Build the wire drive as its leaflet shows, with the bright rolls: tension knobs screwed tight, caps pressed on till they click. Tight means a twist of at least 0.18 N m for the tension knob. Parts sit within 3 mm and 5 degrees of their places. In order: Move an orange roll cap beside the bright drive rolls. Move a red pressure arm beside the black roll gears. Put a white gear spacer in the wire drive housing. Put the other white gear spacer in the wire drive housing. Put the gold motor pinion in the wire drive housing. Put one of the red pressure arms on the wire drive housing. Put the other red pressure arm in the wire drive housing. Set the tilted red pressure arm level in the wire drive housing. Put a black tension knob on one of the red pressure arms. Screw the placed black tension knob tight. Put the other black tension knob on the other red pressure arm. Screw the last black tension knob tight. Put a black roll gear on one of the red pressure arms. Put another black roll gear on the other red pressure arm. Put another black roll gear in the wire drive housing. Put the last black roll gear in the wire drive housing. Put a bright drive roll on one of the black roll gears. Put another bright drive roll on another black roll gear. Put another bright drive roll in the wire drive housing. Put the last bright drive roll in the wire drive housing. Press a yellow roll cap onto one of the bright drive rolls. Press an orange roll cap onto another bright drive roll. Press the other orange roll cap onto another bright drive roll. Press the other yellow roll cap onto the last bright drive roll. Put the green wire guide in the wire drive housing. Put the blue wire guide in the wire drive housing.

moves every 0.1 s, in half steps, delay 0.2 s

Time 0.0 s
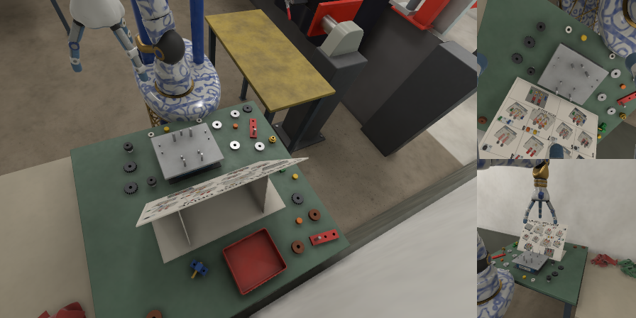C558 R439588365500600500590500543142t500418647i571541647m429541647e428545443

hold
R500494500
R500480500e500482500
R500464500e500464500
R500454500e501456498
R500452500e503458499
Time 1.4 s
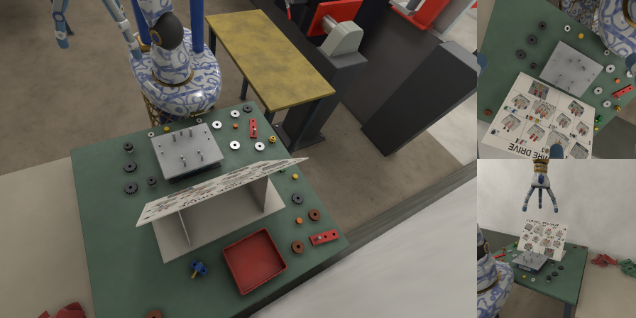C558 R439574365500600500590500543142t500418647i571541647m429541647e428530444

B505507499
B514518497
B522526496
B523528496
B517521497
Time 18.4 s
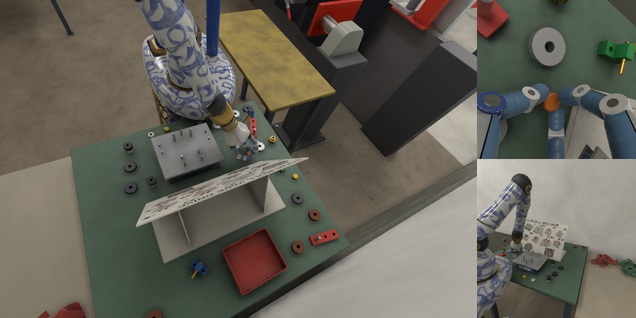C558 R530676364558581487520471406015t500483646i509505644m484509647e459550377

R500510500t500501500m502497499
R501508498t500499501m499499500
Rt500497501i501501500m498498500
Rt500496501i502501500m497498500
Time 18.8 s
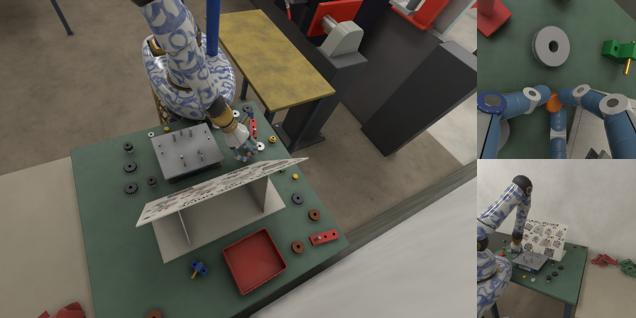C558 R530677364558581487520471406014t500485645i509505644m485512647e461551376

Rt500495501i503501500m496499500
Rt500493502i504502501m495499501
Rt500490503i507504502m492500501
Rt500488503i508505502m491500501
Rt500486504i507504502m491500501
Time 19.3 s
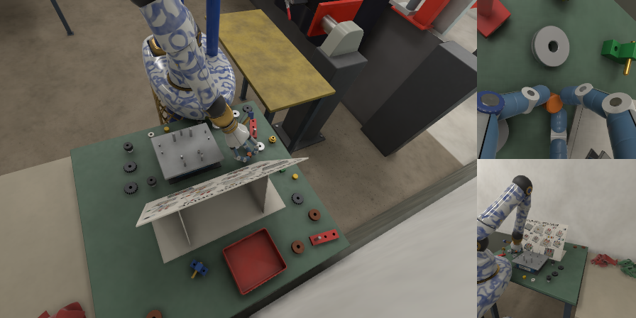C558 R530677364558581487520471406018t500483644i513507644m484512646e461551376

Rt500485504m491501502
Rt500485505m491501503
Rt500484505m490501503
Rt500483505i501501500
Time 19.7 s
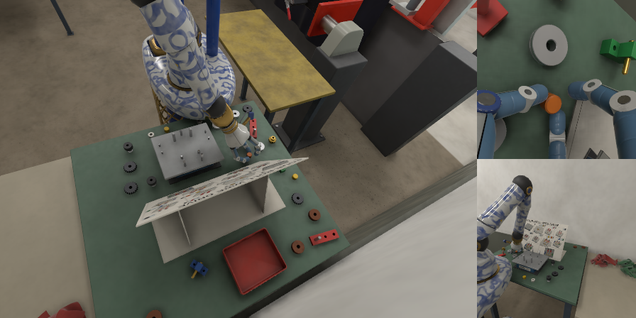C558 R530677363558581487520471406027t500480644i520511646m482512645e460551376

Rt500482505m490501503
Rt500481505m489502503
R498502503t500481506
R498492503t500487504m493501502
R501470503t500502500i493496497m507496498
R501446503t500515494i484490492m521490491
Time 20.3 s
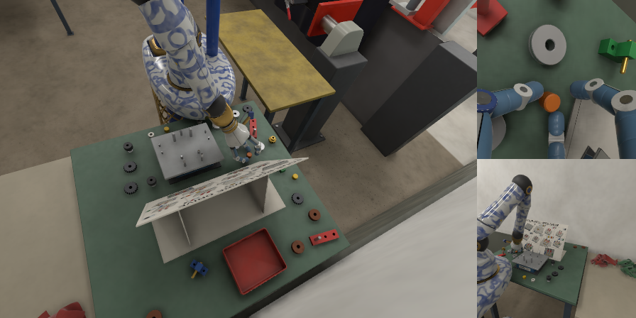C558 R530676363558581487520471406035t500474646i521512646m477513647e460551376

R512428500499506502500t500526489i476486486m529485484
R531420495501514505500t500519491i480489488
R554426490502524508500t500493505i511507507m489507507
R567438484504534509500m488509508
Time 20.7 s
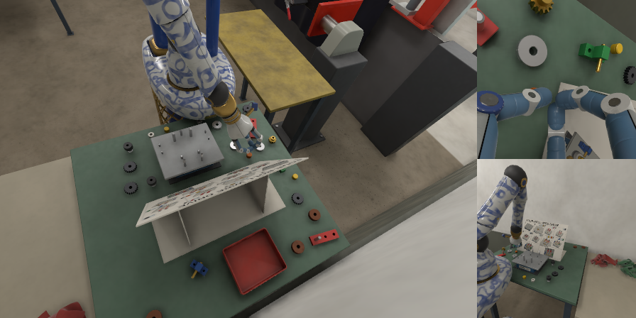C558 R533661363555582484516472405000t500490640i506501638m494502638e457541389

R574446481502538508500
R570454476501536505500
R564460473501532503500t500499500i502501501
R561466471501532503500t500501500
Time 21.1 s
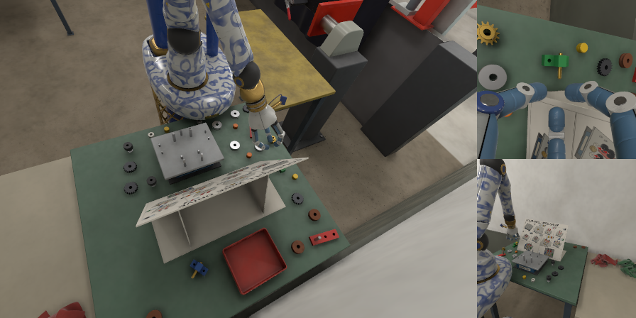C558 R547650359544586474493475403024t500480646i517510646m483510646e476533405

R566468462498536503500t500500501e577508535
R575470447495544504500t500500501
R580474431494550503500t500499500
R581478417492552502500
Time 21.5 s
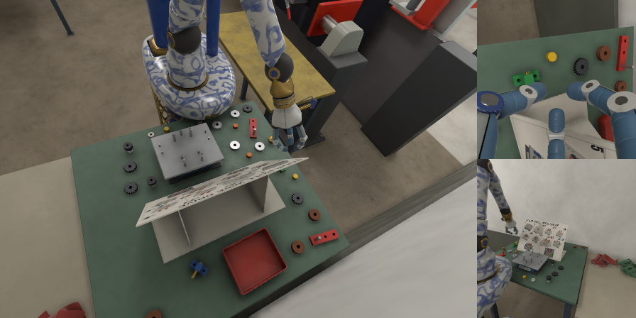C558 R559644352535587466472475407025t500480647i518510646m482510646e488534411

R573486406488552500500
R564496398485552498500
R553506392481552496500
R542518388480552495500
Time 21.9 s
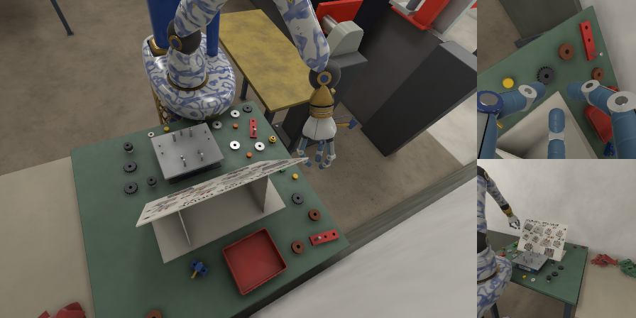C558 R575641334518586452440470425025t500479647i518510646m482510646e508543412

R529530387479550492500
R517544392477546491500
R507552409477536491500
R501558436482524494500
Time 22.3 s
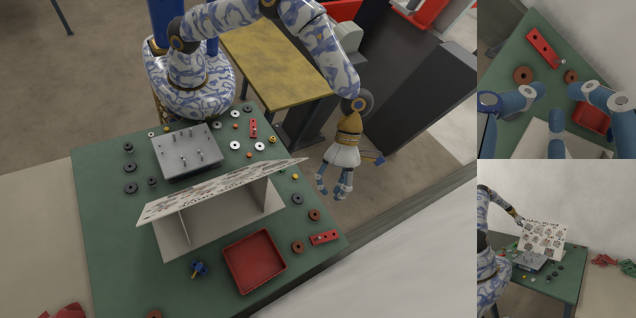C558 R583645310499579438417466457026t500479647i518510646m482510646e528563406

R495554458490512497500
R492542477494504499500
R496526491
R498510496498500499500
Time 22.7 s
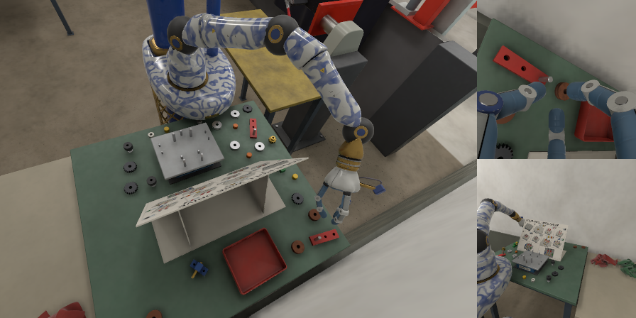C558 R584657298492572432410465474026t500479647i518510646m482510646e536584399

hold
hold
R499500502
hold
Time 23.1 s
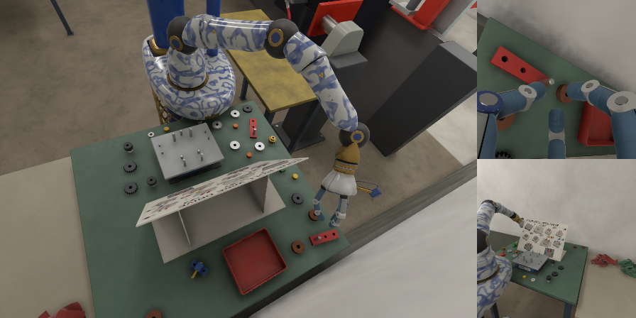C558 R583658298492572431410466475026t500479647i518510646m482510646e537584399

hold
R495516488500502500500
R492532477500504500500
R492544470500506500500
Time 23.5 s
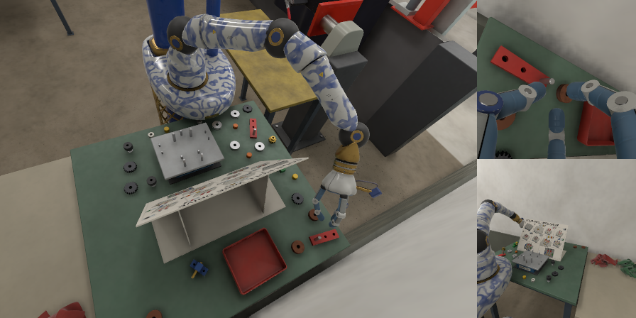C558 R583659297492572431410465475026t500479647i518510646m482510646e537586398

R491550467
R492546470500502500500
R496536475
R498524483
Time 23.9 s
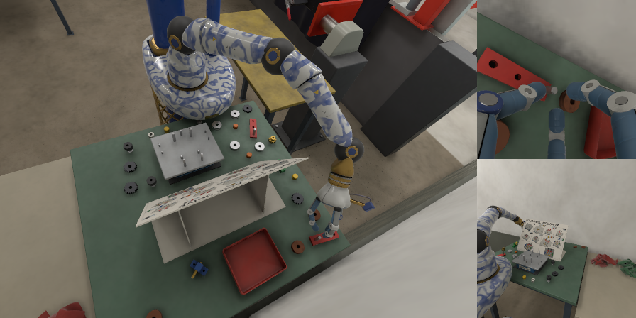C558 R581669291489572432409465478026t500479647i518510646m482510646e536596391

R499516490
R499508495
hold
hold
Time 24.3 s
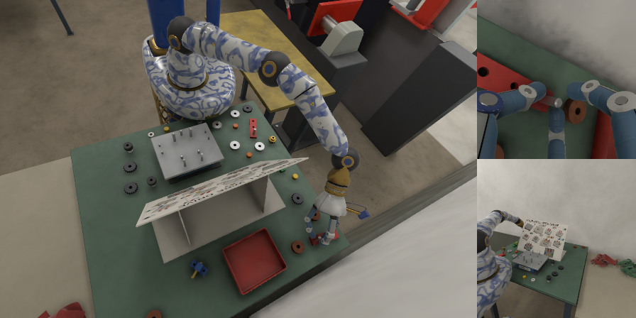C558 R581673288489572432409465478026t500479647i518510646m482510646e535601389

Rt500503500i498499500m502499500
Rt500505500i496498500m504498500
Rt500505500
Rt500505500i496497500m504498500
Rt500505500i496497500m504497500
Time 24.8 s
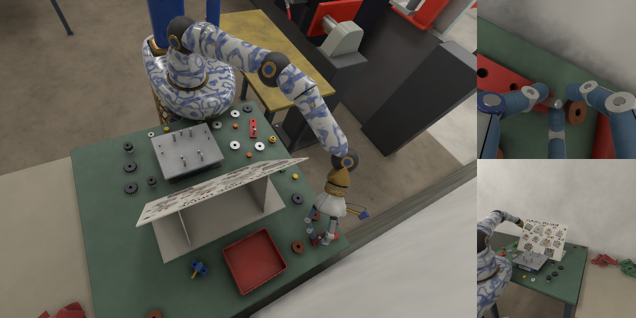C558 R581673288489572432409465478020t500482647i516509647m485509646e535601389

Rt500505500i496497500m504497500
Rt500504500i495498500m504497500
Rt500502499i498499499m502499499
Rt500505497i495497496m506496496
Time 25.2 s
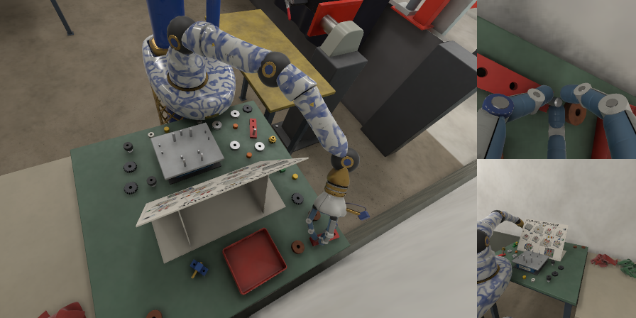C558 R581673288489572431409465478010t500488647i511506647m488507647e535601389

Ri494497496m507495495
Rt500504498i496498498m506496497
Rt500503499i498499499m504497498
hold
hold
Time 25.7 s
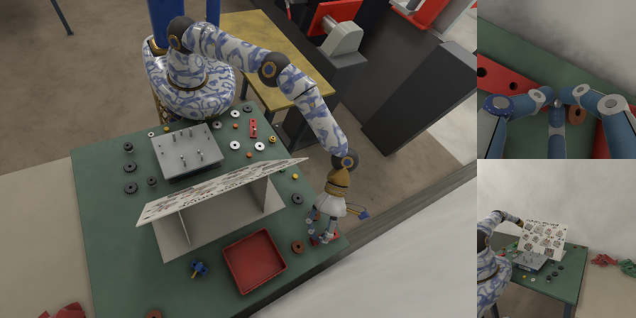C558 R581673288489572432409465478008t500488646i510506646m489507646e535601389

R500488500t500503498
R500472500
R499448502
R496430500
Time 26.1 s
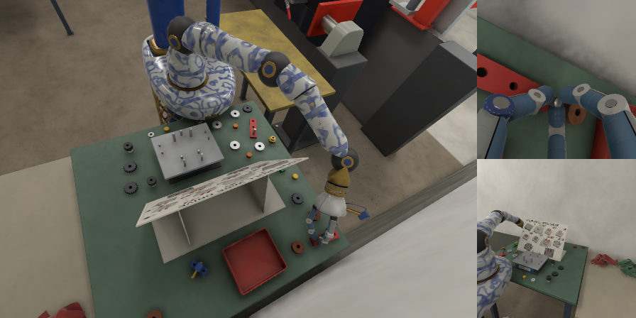C558 R581672288489572432409465478009t500488647i511506646m489507646e535601389

R485418494t500504498m504496497
R469416486500502500500t500505498i498499499m503495497
R449422477500504500500t500506497i497498498m504494497
R433426468503506499500
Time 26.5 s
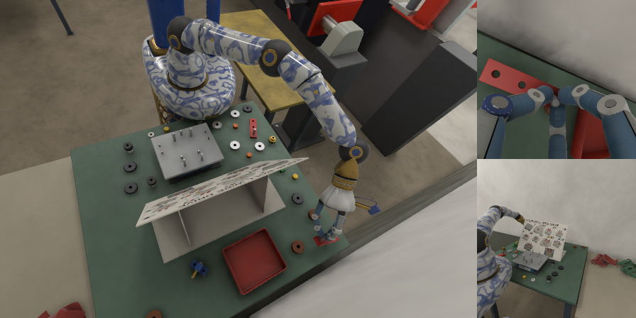C558 R580659287490572431409465478008t500488646i510505645m490507646e534591390

R419432460505510499500i497498499e457448475
R408436456505512499500e451454469
R400440453505514499500e453462470
R399444455504516498500e454468471
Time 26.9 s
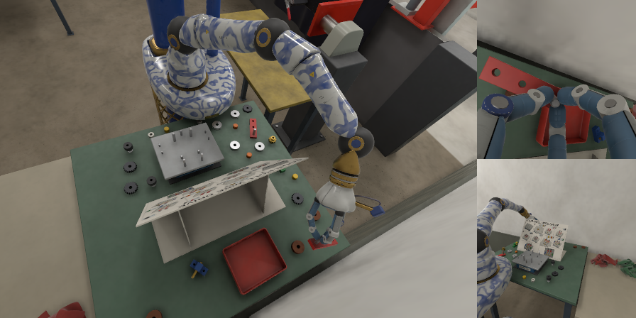C558 R564641279487574434407467482007t500488646i509505645m490507646e524576386

R396448456504516498500
R393452456504516500500i499499499m504493497
R389452456504516500500
R387456460505516499500
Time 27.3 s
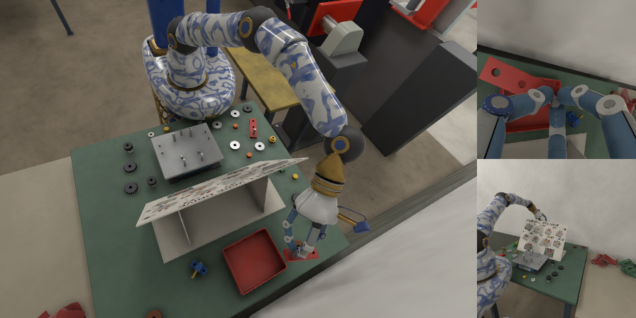C558 R541629270481576438405469491007t500488646i509505645m490507646e514570380

R385456463503516499500
R383458467503518499500
R381460470504518500500
R380462472504516500500
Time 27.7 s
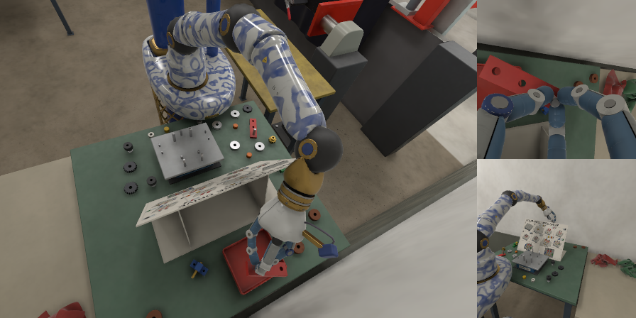C558 R520621262475578442405470500007t500488646i509505645m490506646e506568375

R377462477502516501500
R376464486502518501500
R374468494502518501500
R374474501502516501500
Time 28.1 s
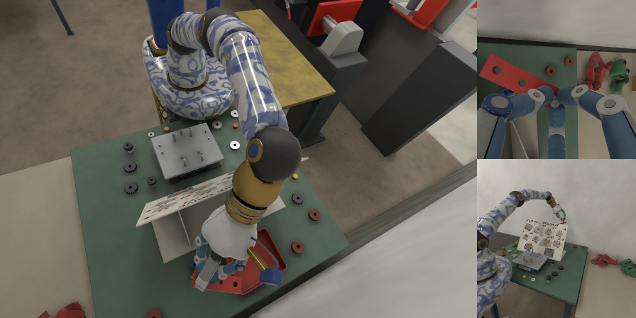C558 R494613256468579448405469511007t500488646i509505645m490506646e495568369

R376480514502516501500
R378486526502518501500
R385496539501518503500i500499500m504493497
R391506552501518503500
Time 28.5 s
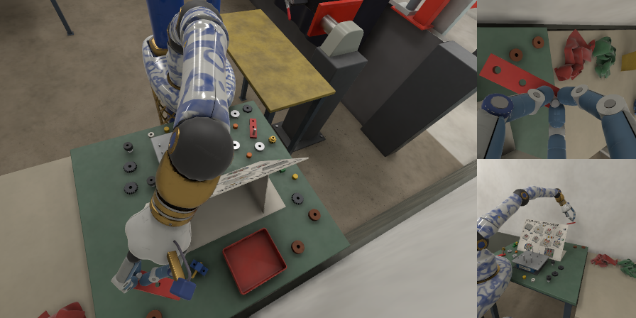C558 R466607257462580454408469522007t500488646i509505645m490506646e484564367

R400516564501518503500
R410524575501518503500
R421532584501518503500
R429540590501518503500
